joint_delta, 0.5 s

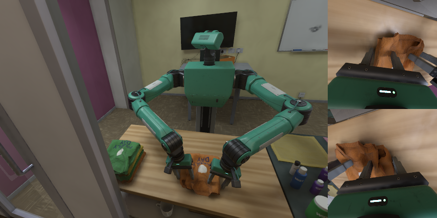R joints 88 23 -98 73 -79 70 -133, 700 -66 822, -1 26 -96, 0 -96 -26, 60. L joints 87 24 -95 72 -81 71 -134, 706 74 825, 0 -26 -96, 0 -96 26, 52. Torso joints 538. Base. Camera 1184 15 1458, -83 -28 -48, -28 96 -7

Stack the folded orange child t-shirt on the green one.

R496497499495499498498501 L493494499492498495497500 B500500500
